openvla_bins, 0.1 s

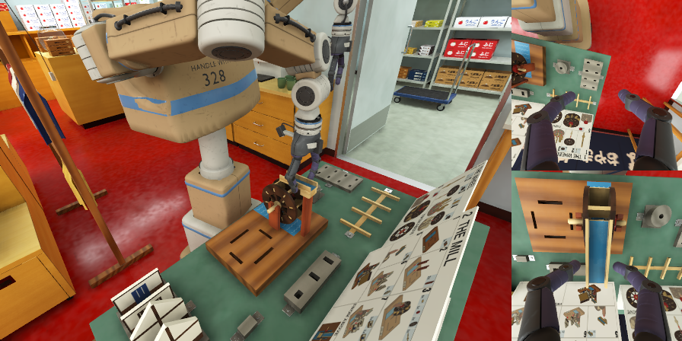R 123 30 654, 3 83 56, 72 -41 56, 50, tips 0 -33 146, 0 33 146. L 273 -301 865, 4 83 55, 51 -49 71, 66, tips 0 42 146, 0 -41 146. Base. Camera 597, -4 -83 -55

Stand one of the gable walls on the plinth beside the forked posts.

128 123 125 128 128 128 101 128 128 128 128 128 128 128 128 128 128 128 128 134 128 128 128 128 128 128 128 128 128
